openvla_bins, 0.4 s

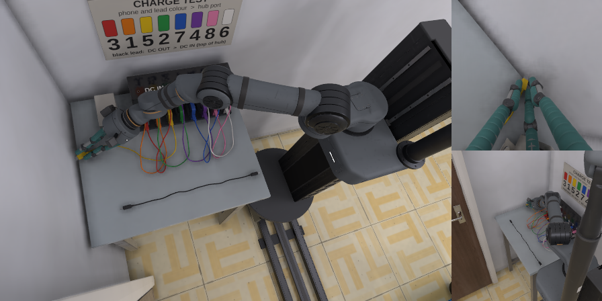R -466 5 944, -83 48 27, -37 -13 -92, 20. Base. Camera 960, 17 -38 -91

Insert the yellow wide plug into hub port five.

131 131 126 128 128 128 0 128 128 128
